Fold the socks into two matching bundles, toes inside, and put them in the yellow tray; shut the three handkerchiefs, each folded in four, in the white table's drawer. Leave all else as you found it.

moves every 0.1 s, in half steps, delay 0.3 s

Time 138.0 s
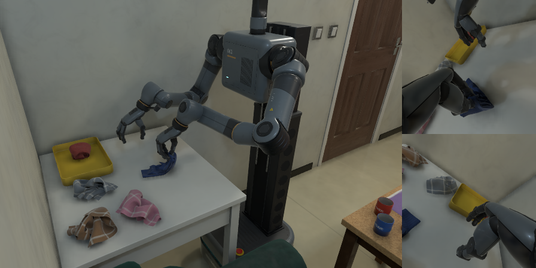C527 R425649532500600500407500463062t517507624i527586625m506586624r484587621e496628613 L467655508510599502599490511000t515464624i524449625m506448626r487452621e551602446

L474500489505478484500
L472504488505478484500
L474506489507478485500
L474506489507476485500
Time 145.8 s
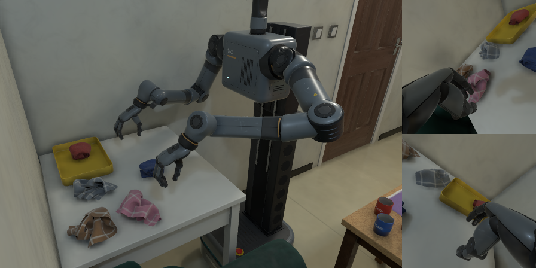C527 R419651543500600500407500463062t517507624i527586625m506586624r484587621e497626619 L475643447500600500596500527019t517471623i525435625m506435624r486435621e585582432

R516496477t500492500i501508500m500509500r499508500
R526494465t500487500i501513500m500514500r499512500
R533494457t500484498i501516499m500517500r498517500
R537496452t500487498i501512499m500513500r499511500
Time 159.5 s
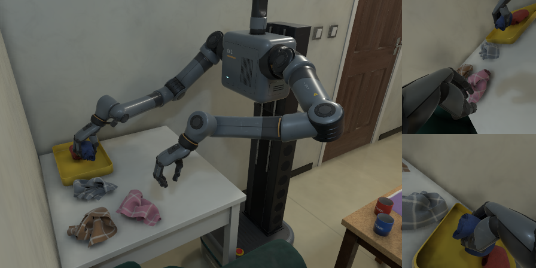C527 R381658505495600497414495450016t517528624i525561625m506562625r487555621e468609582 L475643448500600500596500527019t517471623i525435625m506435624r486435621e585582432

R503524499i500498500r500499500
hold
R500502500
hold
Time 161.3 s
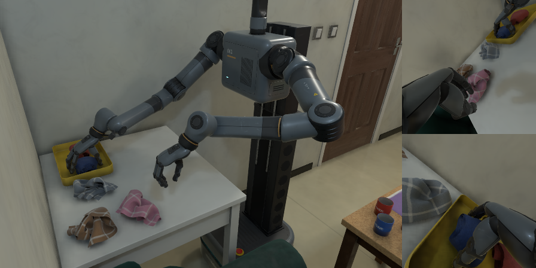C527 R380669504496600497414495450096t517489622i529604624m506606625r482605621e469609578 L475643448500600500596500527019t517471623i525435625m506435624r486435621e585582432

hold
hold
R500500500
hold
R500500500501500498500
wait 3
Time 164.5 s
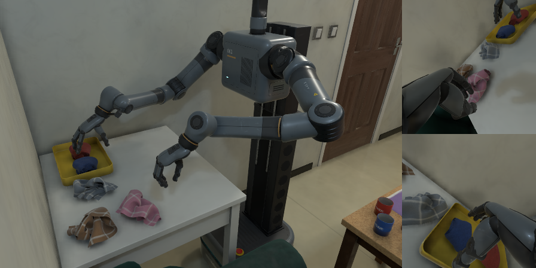C527 R390647510497600499414497450096t517488622i529604624m506606625r482605621e469612590 L475643448500600500596500527019t517471623i525435625m506435624r486435621e585582432

hold
hold
hold
hold
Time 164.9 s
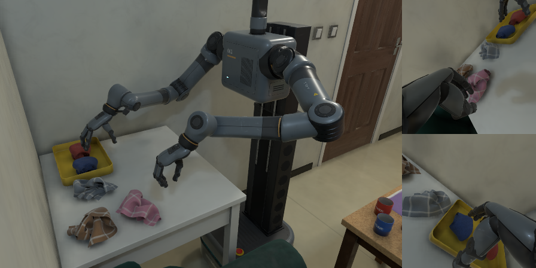C527 R395647514498600499414498450096t517488622i529604624m506606625r482605621e472615596 L475643448500600500596500527019t517471623i525435625m506435624r486435621e585582432

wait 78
L490500496498506499500t500502500i500498500m500498500r500498500
L480500495497514501500t500503500i500497500m500497500r500497500
L469500490496524502500
L462500489496532502500
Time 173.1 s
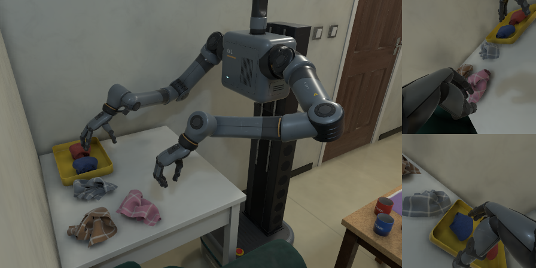C527 R395647514498600499414498450096t517488622i529604624m506606625r482605621e472615596 L475643448500600500596500527019t517471623i525435625m506435624r486435621e585582432

L458500488497534501500
L456500492496532502500
L458502493496532502500
L459502494496534502500
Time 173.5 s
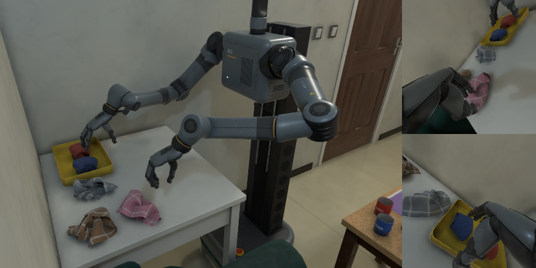C527 R395647514498600499414498450096t517488622i529604624m506606625r482605621e472615596 L467643445499600498600501507025t517474623i525433625m506433624r486432621e578581431

L458500495496534502500
L458500495496534502500
L458502495494534501500
L457502497494532501500
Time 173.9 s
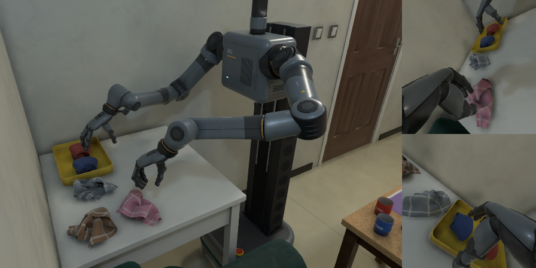C527 R395647514498600499414498450096t517488622i529604624m506606625r482605621e472615596 L459644444497600496599502485025t517474623i525433625m506433624r486432621e571580430

L455504501495532504500
L453506504497534505500
L449506506497534505500
L446508507497534505500
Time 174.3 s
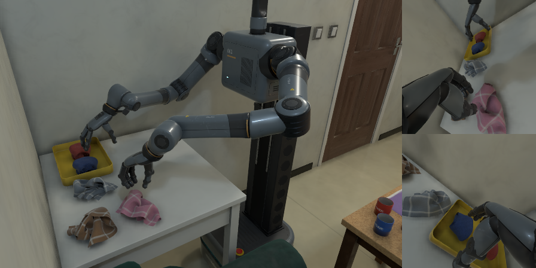C527 R395647514498600499414498450096t517488622i529604624m506606625r482605621e472615596 L449644443494600494592503460025t517474623i525433625m506433624r486432621e560579432

R500500500 L453514508497534505500
L460518508497532505500
L474526505497530505500
L486538503497524505500
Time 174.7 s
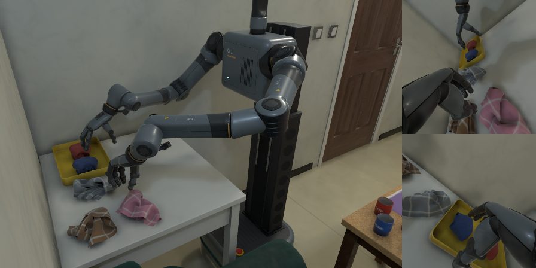C527 R395647514498600499414498450096t517488622i529604624m506606625r482605621e472615596 L438646444489599494578505438025t517474623i525433625m506433624r486432621e546581437

L494544501498514503500
L500542500
L500524500
L500506500
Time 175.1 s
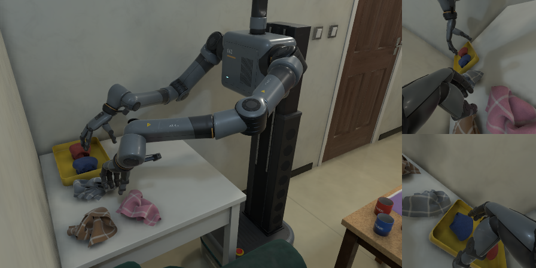C527 R395647514498600499414498450096t517488622i529604624m506606625r482605621e472615596 L431652445484599495562507422025t517474623i525433625m506433624r486432621e535585445

hold
hold
hold
hold
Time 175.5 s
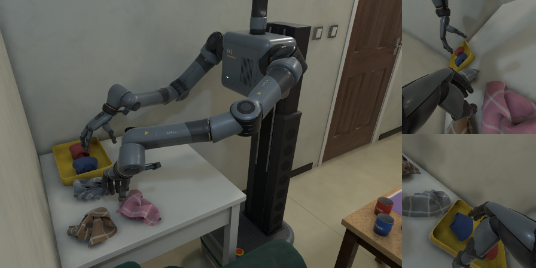C527 R395647514498600499414498450096t517488622i529604624m506606625r482605621e472615596 L431658445484599495561506421025t517474623i525433625m506433624r486432621e533587448

hold
hold
hold
L500500500
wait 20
L497504498t500498500i500501500m500501500r500501500
L490510496t500496500
L486516496t501491498i500504499m500502499
L486522496498500499500t500497500i500501500m500501500
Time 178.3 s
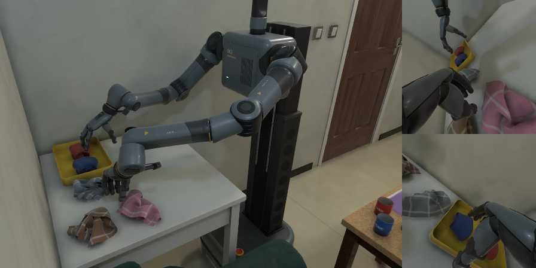C527 R395647514498600499414498450096t517488622i529604624m506606625r482605621e472615596 L431658445484599495561506421025t517474623i525433625m506433624r486432621e533587448

L491528499t500502500
L496528500
L504528500
L511526502
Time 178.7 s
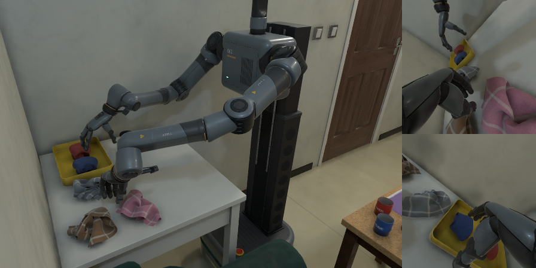C527 R395647514498600499414498450096t517488622i529604624m506606625r482605621e472615596 L429661444484599495561506421017t517468623i525435624m506434624r486433621e527587453

L512518503
L512508503
hold
hold
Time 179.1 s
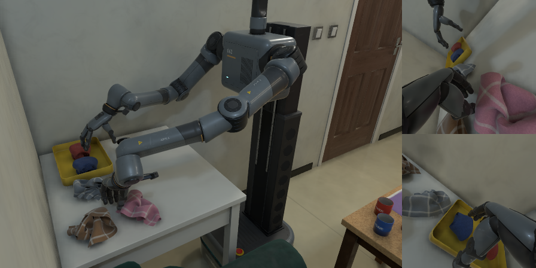C527 R395647514498600499414498450096t517488622i529604624m506606625r482605621e472615596 L429668445484599495561506421022t517472623i525434625m506434624r486433621e525589456

hold
L501500503500502500500
hold
hold
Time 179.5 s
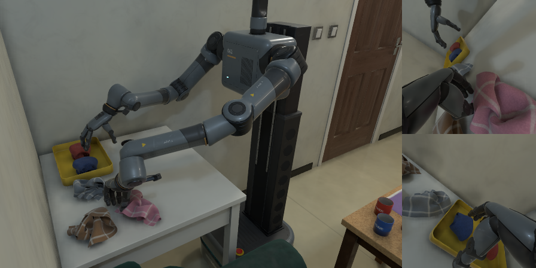C527 R395647514498600499414498450096t517488622i529604624m506606625r482605621e472615596 L431669445484599495561506421022t517472623i525434625m506434624r486433621e527590455

hold
hold
L500504500
L500512500
L500512500
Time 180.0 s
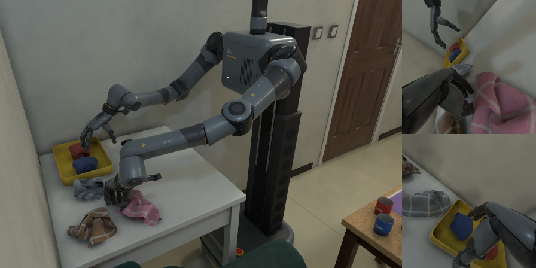C527 R395647514498600499414498450096t517488622i529604624m506606625r482605621e472615596 L431669445484599495560506420022t517472623i525434625m506434624r486433621e527590455

L500508500
L500506500
L500506500
L500506500
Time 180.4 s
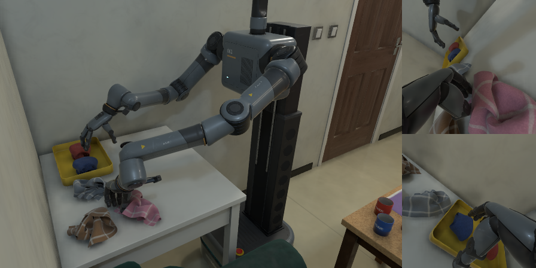C527 R395647514498600499414498450096t517488622i529604624m506606625r482605621e472615596 L431671445484599495560506420022t517472623i525434625m506434624r486433621e525590457

hold
hold
Lt500500501
hold
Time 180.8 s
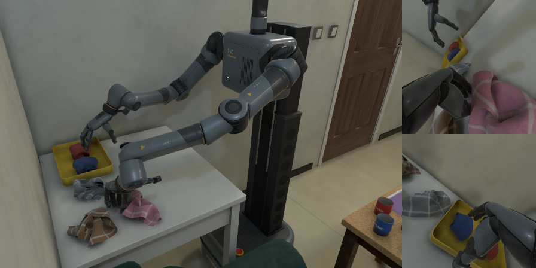C527 R395647514498600499414498450096t517488622i529604624m506606625r482605621e472615596 L431671445484599494560505420022t517473623i525434625m506434624r486433621e524590458

hold
L501508498
hold
hold
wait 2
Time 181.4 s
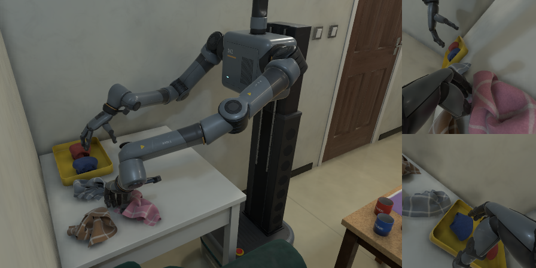C527 R395647514498600499414498450096t517488622i529604624m506606625r482605621e472615596 L431671445484599494560505420021t517472624i525434625m506434624r486433621e524590458

Lt499501500
hold
hold
hold
Lt499501500
hold
hold
hold
hold
Lt498501500
hold
hold
hold
Lt499501500
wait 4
Lt500501500
hold
hold
hold
Lt500501501
hold
hold
hold
L502508501498500499500t500502501
L502508501495500497500
L503508499495500497500
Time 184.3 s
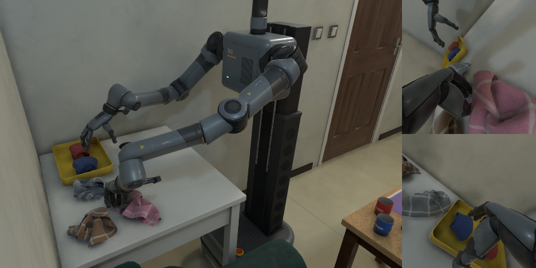C527 R395647514498600499414498450096t517488622i529604624m506606625r482605621e472615596 L431671445484599494560505420022t516472624i525434625m506434624r486433621e524590458

L501508498498500496500
Lt501501500
L501508498498498499500
hold
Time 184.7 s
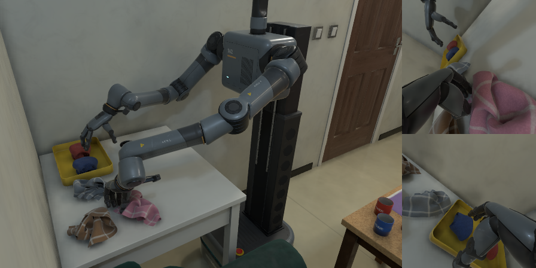C527 R395647514498600499414498450096t517488622i529604624m506606625r482605621e472615596 L430671445485599491560502420022t516473624i525434624m506434624r486433621e525590458

L504506498
hold
Lt500500499
Li500499501
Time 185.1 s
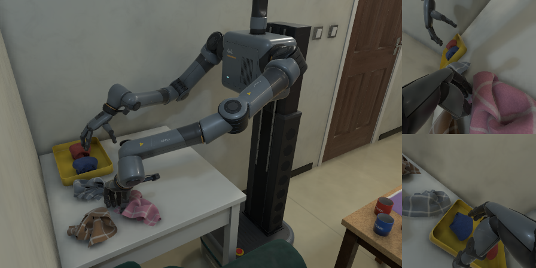C527 R395647514498600499414498450096t517488622i529604624m506606625r482605621e472615596 L430671446486599491561501421022t517473624i525435624m506434624r486433621e525590458

Lt500498499m500501500r500501500
Lt500496500i500504500m500505500r500505500
L503510499i499506500
Lm500505500r500505500
Lt500496500i499506500m500505500r500505500
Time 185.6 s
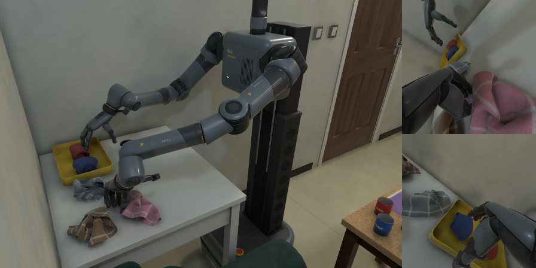C527 R395647514498600499414498450096t517488622i529604624m506606625r482605621e472615596 L430671445486599491561501421022t517473623i525434625m506434624r486433621e525590457

L503510495i499507499m500505500r500505500
L504510493t500496500i499508499m500505500r500505500
Lt500496500i499508499m500505500r500505500
Lt500496500i499506499m500505500r500505500
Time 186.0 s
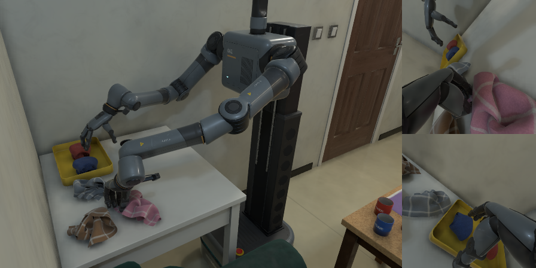C527 R395647514498600499414498450096t517488622i529604624m506606625r482605621e472615596 L430671446486599491561501421014t517469623i525438625m506440625r486439621e525590458

Lt500496500i499507499m500505500r500506500
Lt500496500i499507499m500505500r501506500
Lt500496500m500505500r500506500
Lt500495500i499506499
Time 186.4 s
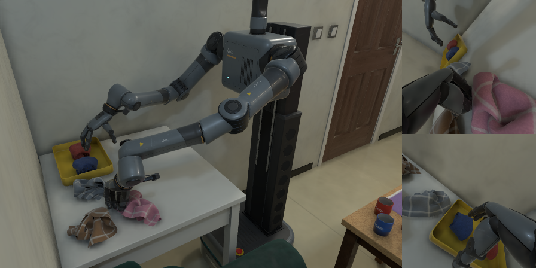C527 R395647514498600499414498450096t517488622i529604624m506606625r482605621e472615596 L430671446486599491561501421003t517464623i524444625m506446625r487445621e525590458

Lt500494500
Lt500493500
Lt501494498m500502499
Lt503479492i499514495m500506497
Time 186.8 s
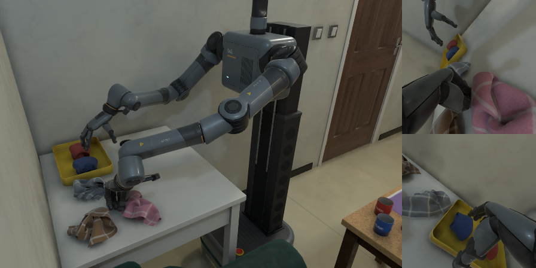C527 R395647514498600499414498450096t517488622i529604624m506606625r482605621e472615596 L430671446486599491561501421000t517462624i524447626m506452625r487452621e525590458

Lt505466483i498523490m500510494
Lt507459478i498526487m500512493
Lt507463479
L503506499
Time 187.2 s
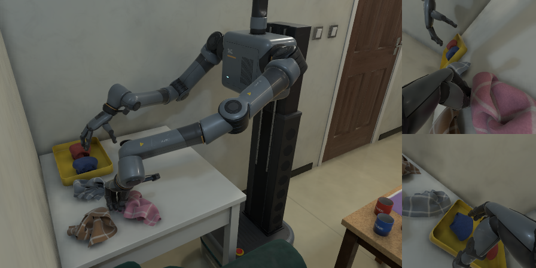C527 R395647514498600499414498450096t517488622i529604624m506606625r482605621e472615596 L430671445486599491561501421000t516461625i524448625m506452625r487453621e525590458

L503508499
hold
hold
hold
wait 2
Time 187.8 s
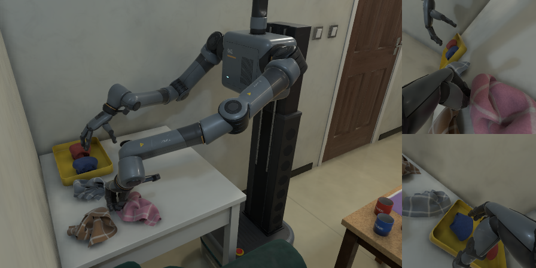C527 R395647514498600499414498450096t517488622i529604624m506606625r482605621e472615596 L430671445486599491561501421000t514455623i523454623m506450626r487453621e525590458

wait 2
L501496498
L503492499
L503480499
L503468499m500514492
L503462502
L503466507
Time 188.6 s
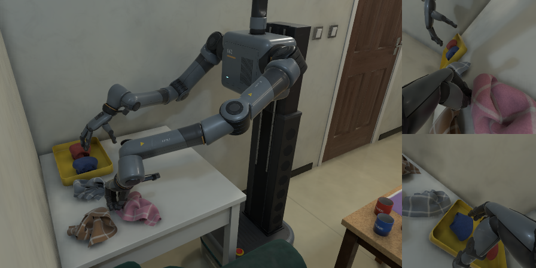C527 R395647514498600499414498450096t517488622i529604624m506606625r482605621e472615596 L431670445487599491561500421000t514455623i523453624m506450626r487453621e526590456

L505468510
L507468511t503502501i500496501m500499499r500496500
L507474511t502503501i500495501m500498499
L506482509i500496501m500498499
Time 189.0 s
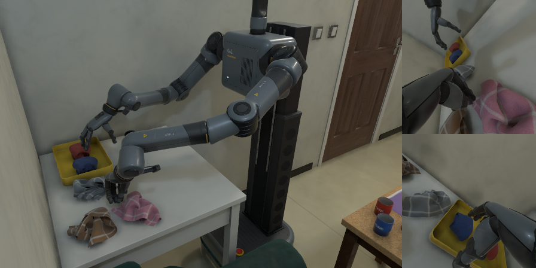C527 R395647514498600499414498450096t517488622i529604624m506606625r482605621e472615596 L431662447487599490561500421000t514455623i523453624m506450626r487453621e532589450

L504492505t501499499i500499500m500500499r500498500
Lt501496498i500502499m500501499
Lt501498499i500501500m500501500
Lt501498499i500501500
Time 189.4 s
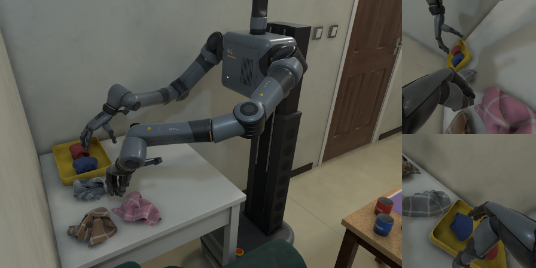C527 R395647514498600499414498450096t517488622i529604624m506606625r482605621e472615596 L433658448487599490561501421000t515458623i524448625m506448625r487449621e535588447

Li500501499
Li500501499
Li500501499
hold
hold
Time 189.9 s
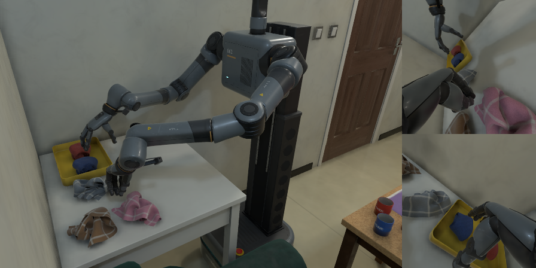C527 R395647514498600499414498450096t517488622i529604624m506606625r482605621e472615596 L433658448487599491561501421000t515458623i524448625m506448625r487449621e535588447

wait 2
Li500501500
Lt500506501i501491503m500503496r500501499
Lt498524503i502479504m500510483r501510490
Lt498536503i504457501m500511465r501517470
Lt499548498i504456496m500504458r500512454
Lt502536496m500499471r499501458
